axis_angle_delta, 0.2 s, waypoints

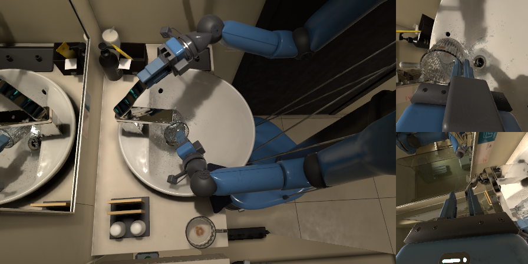R 585 129 299, 56 81 -18, -10 -14 -98, 28. L 467 182 76, 49 -67 -56, -59 22 -77, 7. Camera 402 435 909, 2 -32 -95, -96 -28 8

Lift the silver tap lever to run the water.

right position: 0.0 0.0 0.0
left position: -0.1 -0.3 0.2; rotation: -0.55 0.61 0.57 4.0; gripper: 0.0
